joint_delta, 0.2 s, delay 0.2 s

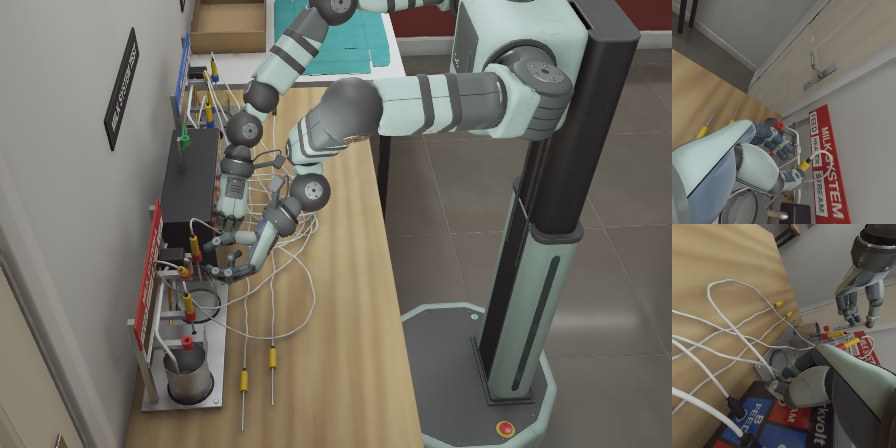R joints 97 -14 22 57 -12 -15 -79, 571 110 94, 31 0 -95, -1 100 -1, 0, tips 20 35 103, 16 46 107, 5 36 59, -8 32 50. L joints 102 17 38 101 83 54 164, 580 293 208, 100 6 -6, 8 -82 57, 22, tips 13 -22 104, 20 -56 105, 5 -56 105, -9 -34 56. Torso joints 834. Base. Camera 437 1112 1039, -6 -73 -68, -100 7 1

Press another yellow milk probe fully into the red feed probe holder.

R530506501554505548499503t490490501i496506497m500500504r500501506 L534496445548449507470500t500500500i500500500m500500500r500500499 B500500500
